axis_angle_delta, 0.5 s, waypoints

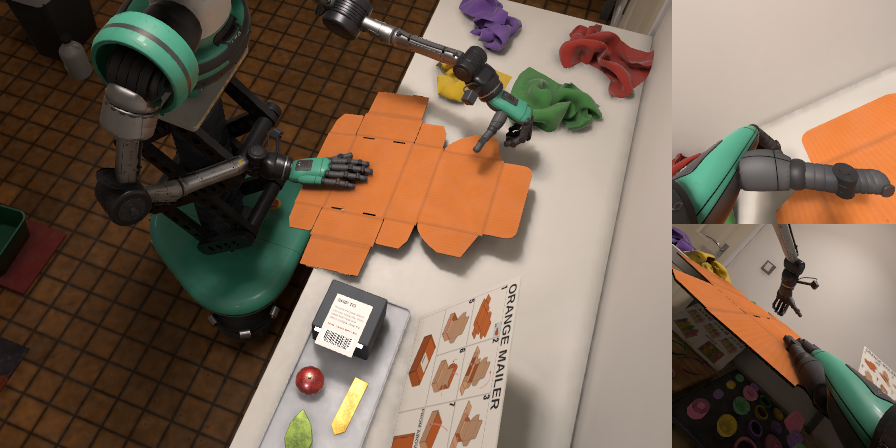R 381 -35 736, 66 10 -75, 72 20 66, 29, tips 55 104 74, 27 144 97, 4 153 102, -17 145 97, -40 123 85. L 742 118 875, 21 -25 -95, -98 -7 -20, 39, tips 103 18 76, 20 -35 107, 5 -37 105, -9 -35 102, -21 -38 93. Base. Camera 712 -935 2073, -19 50 -84, 93 36 0

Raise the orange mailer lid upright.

right position: 0.3 0.1 -0.3; rotation: 0.17 -0.99 -0.01 2.8; gripper: 2.9; thumb: 0.0 0.0 0.0; index: 0.0 0.0 0.0; middle: 0.0 0.0 0.0; ring: 0.0 -0.1 0.0; little: 0.0 0.1 -0.1
left position: -2.0 0.0 -3.7; rotation: 0.04 0.31 -0.95 0.4; gripper: 3.9; thumb: 0.0 0.0 0.0; index: -0.1 0.0 0.0; middle: 0.0 0.0 0.0; ring: 0.0 0.0 0.0; little: 0.1 -0.1 0.1
base: 0.0 0.0 0.0
